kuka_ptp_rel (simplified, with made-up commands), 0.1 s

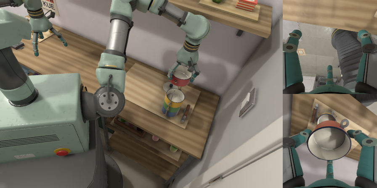R joints 127 9 88 113 33 87 -12, 232 -557 308, 2 -1 -100, 67 75 1, 95, tips 0 -58 146, 47 27 147, -47 27 146. L joints 111 19 -96 88 -107 112 -58, 506 59 299, 0 0 -100, 0 -100 0, 142, tips 0 82 147, 71 -41 147, -71 -41 147. Torso joints 372. Base. Camera -298 -219 854, 61 -19 -77, -18 -98 10

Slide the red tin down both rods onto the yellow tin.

R: PTP_REL {A1 0.09, A2 0.15, A3 -0.11, A4 -0.06, A5 -0.07, A6 -0.01, A7 -0.10}
R: GRIP(80.1)
